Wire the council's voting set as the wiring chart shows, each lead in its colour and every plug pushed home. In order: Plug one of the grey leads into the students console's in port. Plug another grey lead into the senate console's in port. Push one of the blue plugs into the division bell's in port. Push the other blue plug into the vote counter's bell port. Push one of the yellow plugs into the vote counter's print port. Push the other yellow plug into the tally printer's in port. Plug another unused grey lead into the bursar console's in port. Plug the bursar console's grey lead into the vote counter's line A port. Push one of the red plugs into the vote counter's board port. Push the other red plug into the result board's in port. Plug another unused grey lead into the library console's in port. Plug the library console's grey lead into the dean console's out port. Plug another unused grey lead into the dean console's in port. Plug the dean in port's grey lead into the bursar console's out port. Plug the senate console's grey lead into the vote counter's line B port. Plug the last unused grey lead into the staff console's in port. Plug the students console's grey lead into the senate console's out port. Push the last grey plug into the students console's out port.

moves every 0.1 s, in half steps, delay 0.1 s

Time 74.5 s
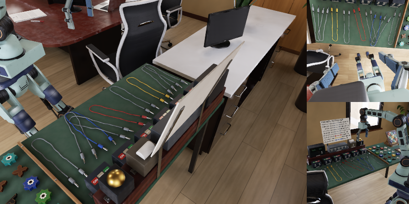C542 R425595485501600500468500405138e341531512

hold
B503501498
B511505492
B522510485
B532515478
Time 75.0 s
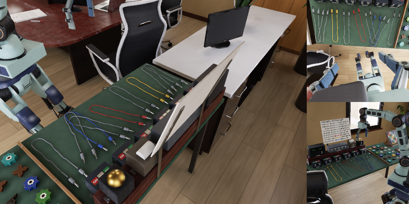C542 R427595484501600500466500406138e343531512

B542519472
B548522467
B555525462
B558526460
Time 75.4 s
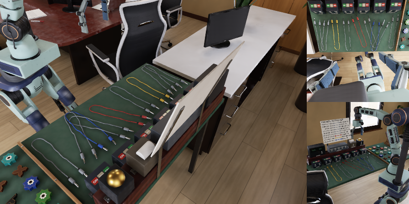C542 R445595475501600500458500409138e361531510

B558525460
B558525460
B554524462
B550522465
